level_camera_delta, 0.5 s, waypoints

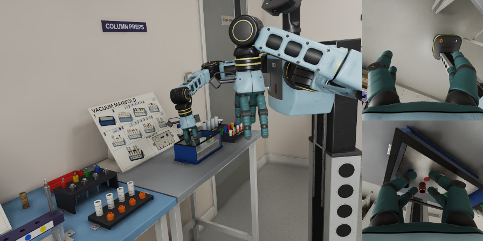R 20 386 1155, 18 98 1, 8 -2 100, 22, tips 19 -19 131, 19 19 131, -19 19 131, -19 -19 131. L 152 185 656, 0 100 0, 4 0 100, 112, tips 19 66 131, 19 -66 131, -19 -66 131, -19 66 131. Base. Camera 451, -2 23 97, 100 9 0

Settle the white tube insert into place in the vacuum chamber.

R500478503504484503499t500501500i500500500m500499500r500500500 L500500500500500500500 B500500500
